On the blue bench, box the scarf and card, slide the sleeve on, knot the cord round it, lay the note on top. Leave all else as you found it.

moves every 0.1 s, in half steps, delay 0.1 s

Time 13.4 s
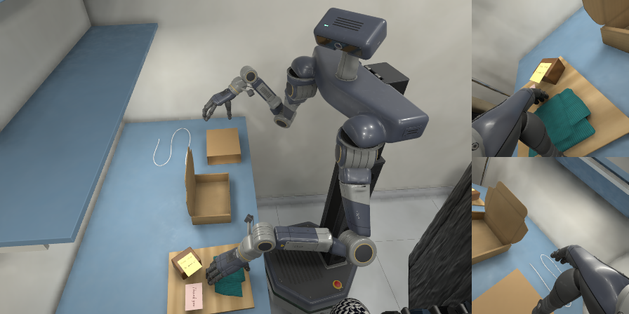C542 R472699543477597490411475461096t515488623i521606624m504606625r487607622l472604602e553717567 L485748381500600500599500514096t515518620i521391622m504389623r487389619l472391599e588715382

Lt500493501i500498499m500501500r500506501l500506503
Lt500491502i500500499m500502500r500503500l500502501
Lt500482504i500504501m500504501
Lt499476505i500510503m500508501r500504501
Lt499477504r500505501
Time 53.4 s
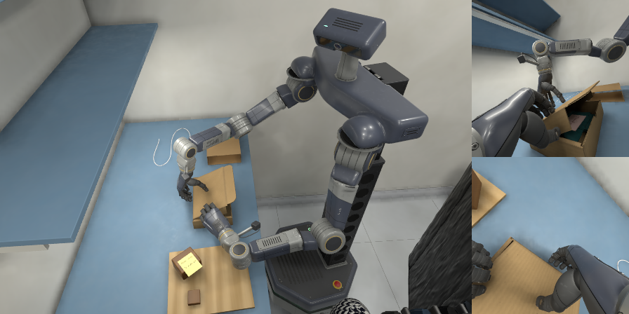C542 R452737460554584505416554491070t515505624i521590625m504589625r487590621l473590609e498693518 L473734434483562577561568459029t515475624i521431625m505431625r487430622l473429609e570722399

hold
Lt500493499i500503500r501501500l500502500
Lt501496499m500503499r501502499l500502500
Lt501498500i500502500
L503496494t501499500m500502500r500501500
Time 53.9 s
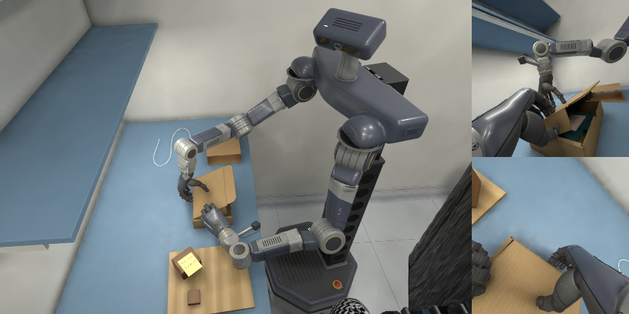C542 R453737460554584506416554492070t515505624i521590625m504589625r487590621l473590609e498694518 L473733434483562577561568459024t515471624i521432625m504431625r488434622l473434609e570722399

L505490482t500502500i500500499m499500500r500498500l500497500
L507464479495492493500t500505500i500498500m500498500r500495500l500493500
L512428486488480482500t500507500i500497500r500495500l500493500
L519408495483472475500m500498500
L522406505482468471500e518496484
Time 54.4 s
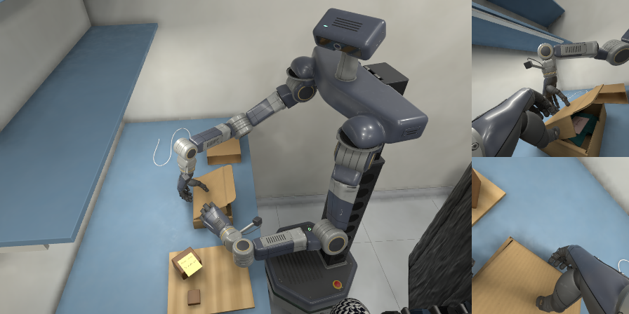C542 R452737460554584506417554491071t514504624i521590625m504589625r487590621l473590609e498694518 L474726430482566573568562461029t515475624i521430625m504430625r488431621l473429610e573722398

Rt501500501 L528424532480464469500r500499500
L537452568478462467500
L542468591479460465500
L543472597479460465500
L541478593478460467500
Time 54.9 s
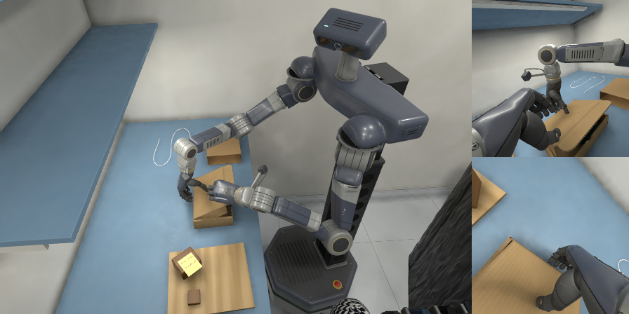C542 R453737460554584505417554491071t515504625i521590625m504589625r487590621l473590609e498693518 L483709442484584551593530479033t515477624i521430625m504430625r488429621l473427609e575722398

L538484590478462467500
L522502576484468473500
Rt501501499 L502530559490478484500
L494542542495488491500
L496534528497494493500
